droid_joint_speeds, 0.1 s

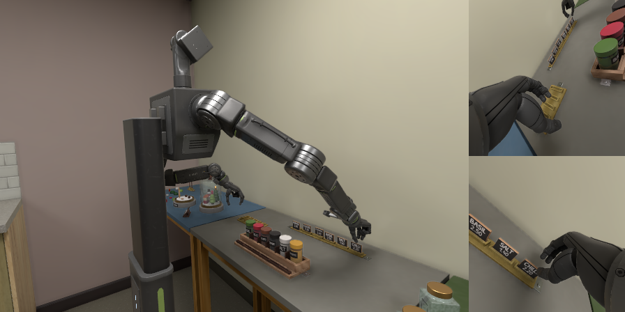R joints 46 43 -85 53 11 -9 75, 605 -361 888, 19 1 -98, 98 1 19, 15, tips 13 26 104, 20 54 105, 5 53 105, -8 34 56, -18 33 50. L joints -16 25 -13 121 -156 61 173, 373 167 957, 0 0 -100, -87 50 0, 45, tips 13 -10 105, 20 -68 105, 6 -68 106, -9 -34 55, -18 -33 50. Torso joints 938. Base. Camera -328 -899 1341, 55 83 -11, 83 -56 -3

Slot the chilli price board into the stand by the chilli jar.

[-0.12, -0.30, 0.18, -0.55, -0.12, 0.27, -0.05, 0.81, 0.000, 0.000, 0.000, 0.000, 0.000, 0.000, 0.000, 0.000, 0.000, 0.000, 0.000, 0.000, 0.000, 0.000, 0.000, 0.01, 0.00, 0.00, -0.01, 0.00, 0.00, 0.00, 0.44, 0.000, 0.000, 0.000, 0.000, 0.000, 0.000, 0.000, 0.000, 0.000, 0.000, 0.000, 0.000, 0.000, 0.000, 0.000, 0.000, 0.000, 0.000, 0.00]
